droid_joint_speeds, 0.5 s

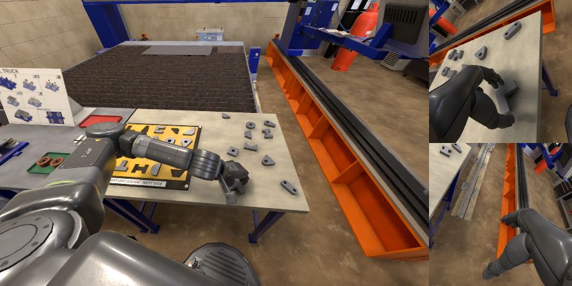R joints 45 114 -37 132 90 -52 33, 332 -401 1062, 0 0 -100, 100 0 0, 96, tips 15 -12 123, 21 106 124, 4 106 125, -13 107 122, -28 104 102. L joints 71 43 -91 132 39 -66 56, 347 49 881, 0 0 -100, -76 65 0, 65, tips 15 -7 125, 24 -87 126, 6 -87 126, -10 -40 66, -22 -39 60. Torso joints 300. Base. Head 20 45. Camera 84 27 1391, 64 24 -73, 34 -94 -1

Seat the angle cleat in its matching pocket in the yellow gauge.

[0.00, 0.00, 0.00, 0.00, 0.00, 0.00, 0.00, 0.00, 0.000, 0.000, 0.000, 0.000, 0.000, 0.000, 0.000, 0.000, 0.000, 0.000, 0.000, 0.000, 0.000, 0.000, 0.000, 0.00, 0.00, 0.00, 0.00, 0.00, 0.01, 0.00, 0.42, 0.000, -0.010, 0.000, 0.000, 0.006, 0.000, 0.000, 0.010, 0.000, 0.000, 0.000, 0.000, 0.000, 0.000, 0.000, 0.000, 0.000, 0.000, 0.000, 0.00, 0.00]
